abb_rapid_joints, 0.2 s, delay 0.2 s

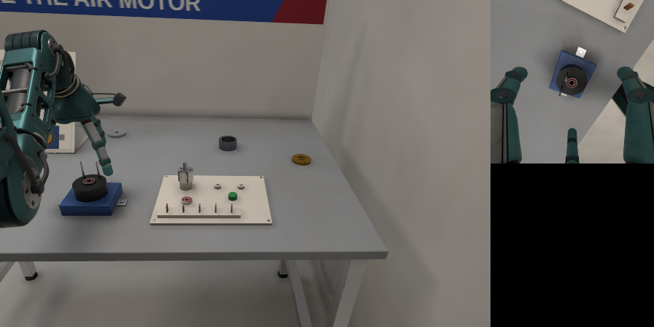R joints -42 -4 127 -11 -84 -166, 332 197 128, 0 0 -100, -91 -42 0, 148, tips 0 -84 152, 74 42 153, -73 42 152. Torso joints 774. Base. Camera -51 -414 485, 76 42 -49, 50 -86 4
MoveAbsJ [-41.5,-3.7,126.6,-10.6,-84.4,-165.9], vmax, fine, tool0;
g_MoveTo 147.8;
Set_thumb [0.0,-84.5,152.3];
Set_index [73.5,42.4,152.8];
Set_middle [-73.0,42.1,152.5];
Set_torso [774.1];
Set_base [0.0,0.0,0.0];

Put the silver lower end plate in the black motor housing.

MoveAbsJ [-40.6,-3.0,125.5,-9.9,-84.1,-166.5], vmax, fine, tool0;
Set_thumb [0.0,-84.4,152.3];
Set_index [73.4,42.5,152.9];
Set_middle [-72.5,42.6,152.9];
Set_base [41.3,-0.1,-0.2];
